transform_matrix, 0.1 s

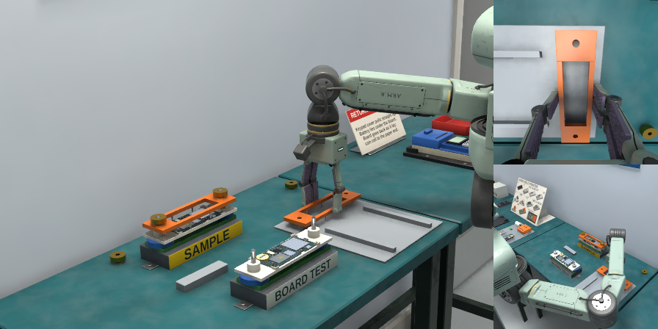R 685 -121 36, 0 0 -100, 100 6 0, 55. Base. Camera -220 976 616, 68 -66 -33, -71 -71 -4
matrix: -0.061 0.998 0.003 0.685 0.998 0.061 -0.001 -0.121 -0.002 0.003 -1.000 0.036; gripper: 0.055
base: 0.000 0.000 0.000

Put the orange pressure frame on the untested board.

matrix: -0.062 0.998 0.004 0.685 0.998 0.062 -0.002 -0.120 -0.003 0.004 -1.000 0.043; gripper: 0.047
